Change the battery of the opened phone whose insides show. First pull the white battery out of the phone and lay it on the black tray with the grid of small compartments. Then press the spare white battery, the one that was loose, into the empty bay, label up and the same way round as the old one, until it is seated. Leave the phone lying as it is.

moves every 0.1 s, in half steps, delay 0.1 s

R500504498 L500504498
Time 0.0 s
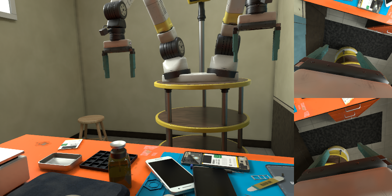C508 R466511474500600500405500532110e497393537 L589500433500600500405500533110e611389504

R509506484498500500500 L508502498
R525510463496500502496 L522502497
R543518436492500504500 L540504496
R559524414488500504494 L556504494
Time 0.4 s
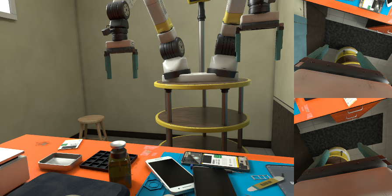C508 R474514464498600495405500532104e499394534 L596500433500600500405500533110e613389505

R568526401486500505500 L566502493
R572528397486500505497 L566502495
R572530399486500505500 L554504496
R570530399484500505500 L534504497
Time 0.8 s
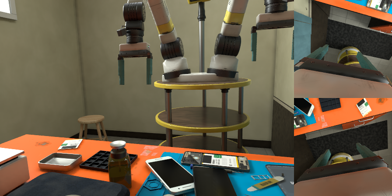C508 R490520442495599485405500533101e505399521 L609500432500600500405500533110e617389506

R568532399484500505500 L516502497
R570532399484500505495 L504502498
R570532399484500505500
R568534399484500505500
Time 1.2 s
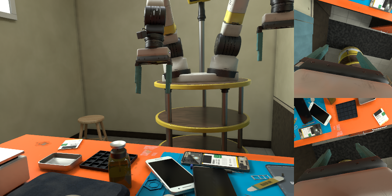C508 R504525423492597475406500533096e515407507 L610500432500600500405500532110e618389506

R568536399484500507500
R568538401484500507500
R568540401484500505500
R566542401486500505500
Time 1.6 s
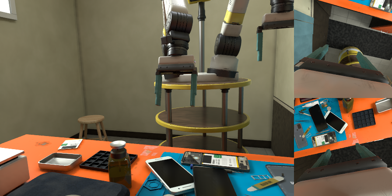C508 R520533401488593465406500533096e528418494 L610500432500600500405500533110e618389507

R564546401484500505500
R564552403484498507500
R556558412484500507500
R551564424486500505500
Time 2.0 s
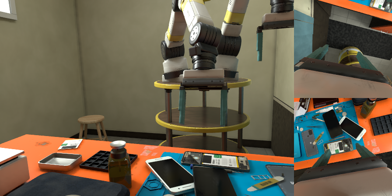C508 R535544381484588456406500533096e542437483 L610500432500600500405500533110e618389507

R534558445488500502500
R515546469490500502500
R503528486
R498514494
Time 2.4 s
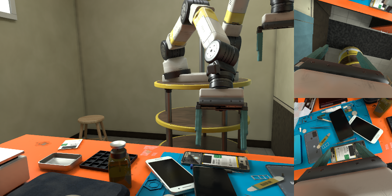C508 R541553373483585450406500533096e549448479 L610500432500600500405500533110e618389507

hold
hold
hold
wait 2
R496506498 L496504496
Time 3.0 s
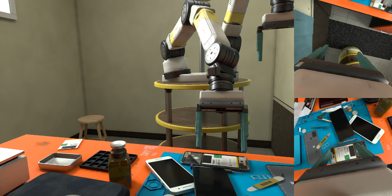C508 R540554373483585450406500533096e549449479 L610500432500600500405500532110e618389506

hold
R496506496
hold
hold
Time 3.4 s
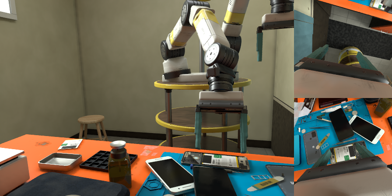C508 R540554373483585450406500533096e548449479 L610500432500600500405500533110e618389506

R500516502
R500530506
R500532504 L498504498
R498526500
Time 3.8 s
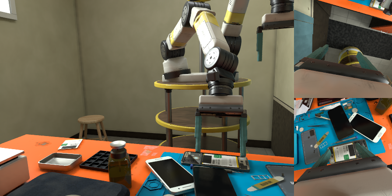C508 R540558374483585450406500533096e549451479 L610500432500600500405500533110e618389506

R498526498
R498528498
R498524498
R498528498500498500460
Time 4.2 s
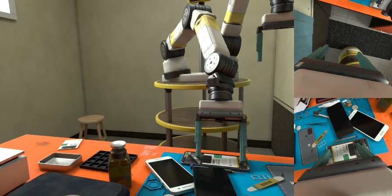C508 R540561374483585449405500533096e550453478 L610500432500600500405500533110e618389506

R498528498502498500460
R498528498502500500460
hold
R496528500502500500490 L498502498
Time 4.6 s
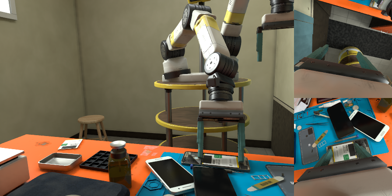C508 R540561373483584449405500532086e550453478 L610500432500600500405500532110e618389506

R496528502502500500490
R496526502502500500490
R496518502
R496510502
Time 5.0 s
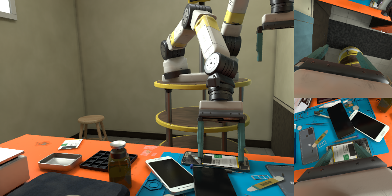C508 R540561373483584449405500532086e550453478 L610500432500600500405500533110e618389506

R496500502
R496492502
R498482498
R500480498
